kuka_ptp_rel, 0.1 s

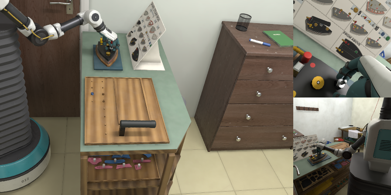R joints 32 -1 72 -22 -72 36, 605 -279 75, 1 0 -100, 82 -57 1, 27, tips 16 29 124, 25 70 126, 6 71 126, -10 40 66, -22 39 59. Torso joints 405. Base. Camera -381 -1543 979, 58 54 -61, 74 -66 13

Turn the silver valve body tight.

PTP_REL {A1 1.05, A2 0.64, A3 -1.78, A4 0.58, A5 0.73, A6 0.06}
GRIP(20.9)
SET_middle({middle_x -0.2, middle_y -1.3, middle_z -0.2})
